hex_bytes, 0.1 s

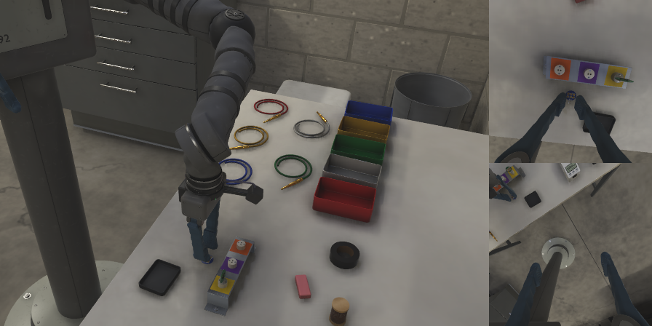R -413 416 660, 0 100 0, -65 0 -76, 124. L -53 711 684, 0 100 0, -36 0 -93, 19. Camera 744, 2 59 81, 100 -3 0

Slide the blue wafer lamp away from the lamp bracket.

8008008008008008000008017FF82E800800800D8D
